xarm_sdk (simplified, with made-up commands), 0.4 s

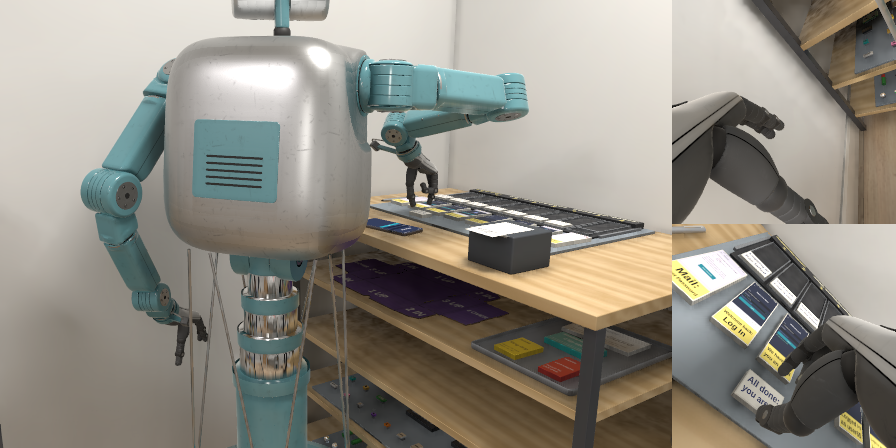R 442 -233 889, 0 0 -100, 79 -61 0, 24, tips 15 20 124, 15 74 125, 6 44 74. L 100 270 532, 14 0 -99, -99 0 -14, 96, tips 15 12 123, 21 -106 124, 4 -106 125. Base. Camera -1183 -568 1200, 92 32 -22, 33 -94 1
right.set_servo_cartesian([442.5, -233.1, 888.7, -179.9, -0.2, 52.3])
right.set_gripper_position(215)
right.move_thumb(15.2, 19.7, 124.2)
right.move_index(15.3, 74.4, 125.4)
right.move_middle(6.2, 43.6, 74.5)
left.set_servo_cartesian([99.7, 270.3, 532.2, -172.1, 0.0, -89.8])
left.set_gripper_position(850)
left.move_thumb(15.1, 12.0, 123.1)
left.move_index(21.2, -105.7, 124.2)
left.move_middle(4.1, -106.2, 125.3)
base.move(0.0, 0.0, 0.0)

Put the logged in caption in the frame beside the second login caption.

right.set_servo_cartesian([442.4, -233.2, 867.4, -179.9, -0.2, 52.3])
right.set_gripper_position(218)
right.move_thumb(15.2, 20.5, 124.2)
right.move_index(15.2, 72.9, 125.4)
right.move_middle(6.2, 43.6, 74.9)
left.set_servo_cartesian([99.6, 270.4, 532.2, -172.1, 0.0, -89.8])
left.move_middle(4.1, -106.1, 125.3)
base.move(-0.1, 0.0, 0.0)
